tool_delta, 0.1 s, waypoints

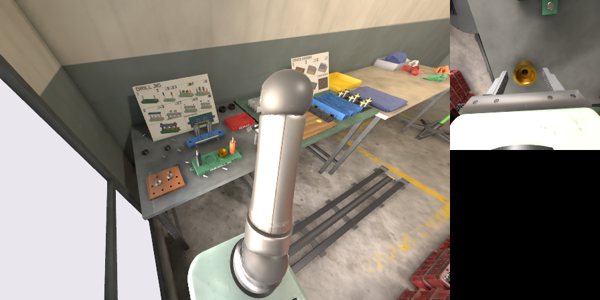R 193 570 572, 0 100 0, -46 0 89, 74. Base. Head -22 46. Camera 599, 0 72 69, 100 0 0

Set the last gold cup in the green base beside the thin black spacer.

R501500504499500500500 B500500500 E500500
